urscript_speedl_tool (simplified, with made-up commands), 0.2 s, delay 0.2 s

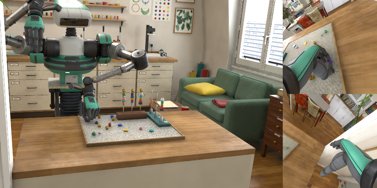R -437 139 1275, 0 100 0, 30 0 -95, 96, tips 15 -12 123, 21 106 124, 4 106 125, -13 107 122, -28 104 102. L -268 551 1484, -15 98 -9, -52 -1 85, 3, tips 18 -33 106, 18 -58 108, 7 -43 70, -10 -40 62, -21 -39 56. Base. Camera 563, 1 25 97, 100 -5 0

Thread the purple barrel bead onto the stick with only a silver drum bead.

right: speedl(in_tool([0.000, 0.000, 0.000, 0.00, 0.00, 0.00]), a=5)
right: rq_move(0)
right: set_thumb([0.000, 0.000, 0.000])
right: set_index([0.000, 0.000, 0.000])
right: set_middle([0.000, 0.000, 0.000])
right: set_ring([0.000, 0.000, 0.000])
right: set_little([0.000, 0.000, 0.000])
left: speedl(in_tool([-0.037, -0.024, -0.173, 0.03, 0.00, -0.18]), a=5)
left: rq_move(254)
left: set_thumb([0.000, 0.000, 0.000])
left: set_index([0.000, 0.000, 0.000])
left: set_middle([0.000, -0.003, -0.005])
left: set_ring([0.000, 0.000, 0.000])
left: set_little([-0.003, -0.004, -0.007])
set_base([0.000, 0.000, 0.00])
